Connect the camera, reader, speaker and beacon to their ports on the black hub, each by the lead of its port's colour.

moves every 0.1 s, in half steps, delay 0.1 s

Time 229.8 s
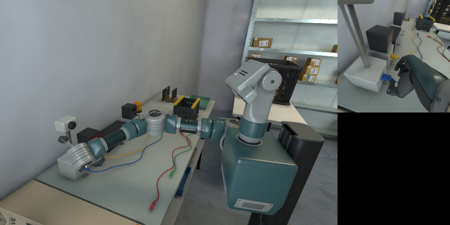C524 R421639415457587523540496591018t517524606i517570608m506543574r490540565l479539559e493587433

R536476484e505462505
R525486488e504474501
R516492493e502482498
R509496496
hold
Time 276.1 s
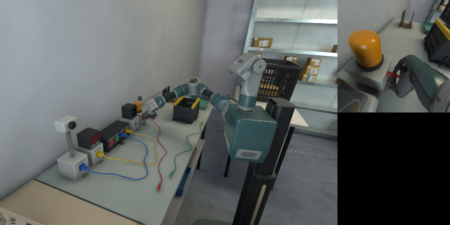C524 R467649557456588518538500592001t517535606i519557608m507545563r490543556l478542551e550581554

Rt501505498i501494497
Rt500499500i500501500
Rt501498500
Rt501498500i500502500
R498498500t501497500i500502499
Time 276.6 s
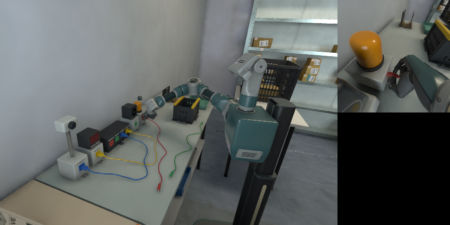C524 R467649557456588518539500592003t517534606i518559609m507545563r490543556l478542551e550581554

Rt500495500i499506499m500500502r500499501l500499501
Rt500497500i499506499m500499506r500497503l500500503
Ri499504500r500498506l500499503
Ri500501500m500500506l500498506
Ri500499500m499500506r500500503
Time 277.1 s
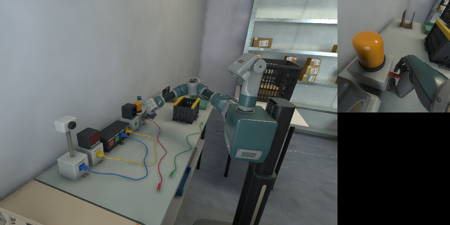C524 R466649557456588518538500592010t517530606i517565608m507544568r490540560l478541554e550581553

R505498497t500500501r500500502l500500503
R507498497r500500502l501500502
R509494494500498500500r500500502
R515488485500496500500t500497500i500503500m500500501r500500502
R522480459500488500500t500496500r500500502l500500501
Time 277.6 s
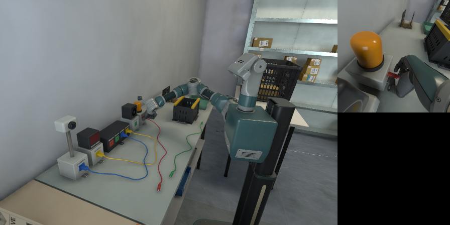C524 R467649557456588518538500592010t517529607i518565608m506544573r490540564l479540558e550581554

R529474434500478500500r500500502
R530476416502472500500
R530482406502468500500
R527488403500466500500e502486498
R525492403498466500500
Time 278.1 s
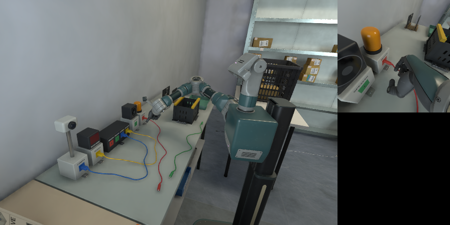C524 R474644539453588509518500598015t517526607i518567608m506544574r490540566l479540559e554578556

R523494403498466500500
R523496403500464500500
R523496403500464500500
R523498403500466500500e479490484
R523498403500466500500e475490481
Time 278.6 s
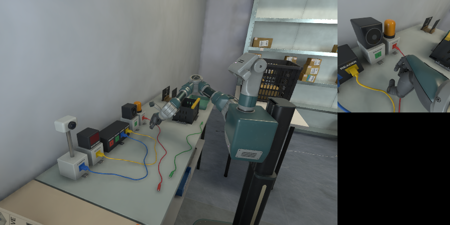C524 R480642513453588493486500599015t518526607i518568608m506544574r490540566l479540559e552575554

R521498404500464500500e474492479
R521500404498464500500e472494476
R521502402498466500500e467494471
R521502402500466502500e464494467
R521502404500464502500e464494463
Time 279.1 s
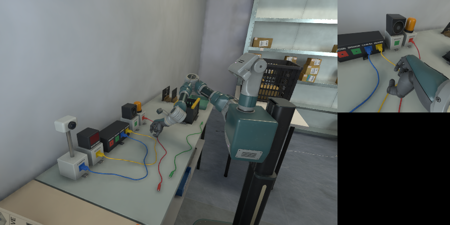C524 R486642484458588477452500588015t518526607i518568608m506544574r490540566l479540559e541572544

R521504404500464500500
R519504402500466500500
R519506402498466500500
R519508404498464500500
R519508404500464500500
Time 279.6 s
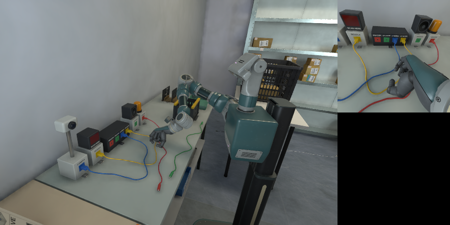C524 R491644460466588466429500570015t518526607i518568608m506544574r490540566l479540559e532572534

R519508402500466500500e464500444
R517508401500466502500e466500445
R517510401500466502500e468504445
R519514402498466500500
R517516403498466500500
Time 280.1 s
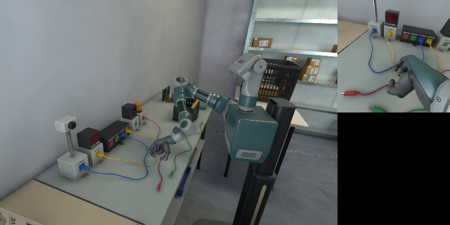C524 R496647431480588456409500541015t518526607i518568608m506544574r490540566l479540559e520574515

R516518407500466500500
R515520413500470500500
R512522429500476500500
R510524449500484500500
R506518471498492502500
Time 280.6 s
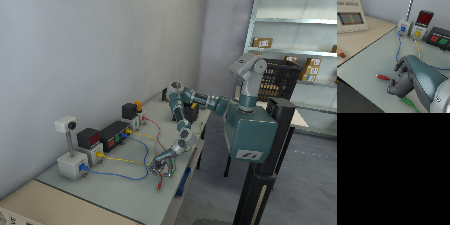C524 R500652410492588453401500517015t518526607i518568608m506544574r490540566l479540559e516578504

R502510488
R503504496
R502500498500500500500
hold
hold
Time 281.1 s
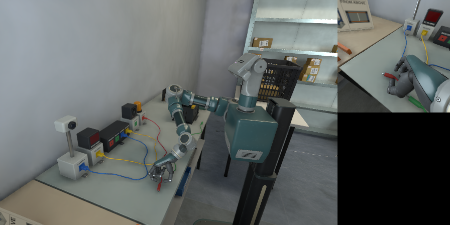C524 R500654406494587452401500513015t518526607i518568608m506544574r490540566l479540559e514581501

hold
hold
hold
R500502500
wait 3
R503502496t500502500i500499500
R499504496t500506498i500494498m500500498r500500498l500500499
R497508495t500502499i500499499m501500500r499500500l500499500
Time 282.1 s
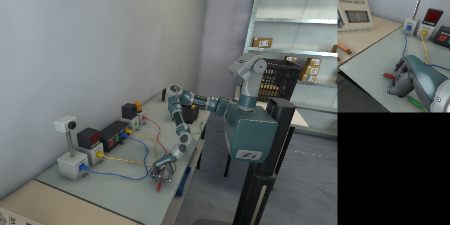C524 R500655407494587451401500513015t517526607i518567608m506544574r490540566l479540559e514581501

R499510496t500506498i501494498m500500498r500500498l500500499
R499508494t500499501i500501501m500500501r500500501l501500501
R499508494500498500500t500501500i500498500l501500500
R501508494t500497501i499503501e499500494
R501510494m500500501
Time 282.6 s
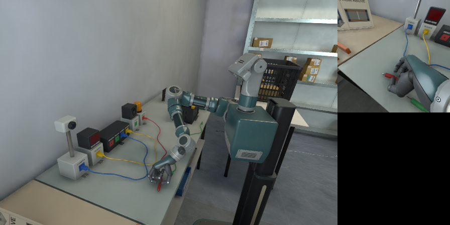C524 R499657406494587451401500513009t518530606i518564607m506543573r490540566l479539559e514583500

R502508492
R502510492
R500510492
R502510492
R501510494
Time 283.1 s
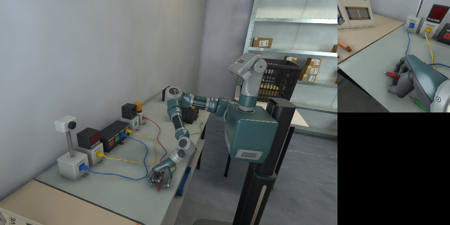C524 R499660404494587451401500512011t517528606i517566607m506543574r490540566l479539559e513584498

R502500498
Ri500500501
hold
hold
R502500498
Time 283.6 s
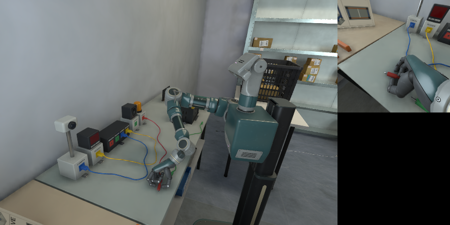C524 R499660404494587451401500512011t518528606i518566608m506543574r490540566l479539559e513584498

hold
Rt500502500i500498500
R502500498t500505500i500495500
hold
Ri501495500
Rt500502500i501495500
R502502498i501495500
